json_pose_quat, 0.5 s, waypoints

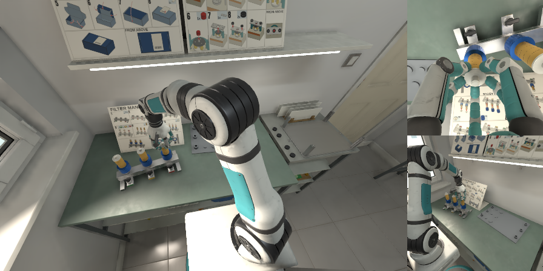R 522 299 206, 0 0 -100, 84 54 0, 36, tips 0 -24 147, 24 -8 146, 16 21 147, -16 22 147, -24 -8 148. Base. Camera 19 175 817, 65 -12 -75, -18 -98 0
{"arm": {"position": [0.522, 0.299, 0.206], "rotation": [0.000, 0.480, 0.877, 0.002], "gripper": 0.036, "thumb": [0.000, -0.024, 0.147], "index": [0.024, -0.008, 0.146], "middle": [0.016, 0.021, 0.147], "ring": [-0.016, 0.022, 0.147], "little": [-0.024, -0.008, 0.148]}, "base": [0.000, 0.000, 0.000]}

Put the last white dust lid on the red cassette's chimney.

{"arm": {"rotation": [0.002, 0.480, 0.877, -0.002], "gripper": 0.051, "thumb": [0.000, -0.033, 0.147], "index": [0.031, -0.010, 0.146], "middle": [0.020, 0.027, 0.147], "ring": [-0.020, 0.028, 0.147], "little": [-0.032, -0.010, 0.147]}, "base": [0.000, 0.001, 0.000]}
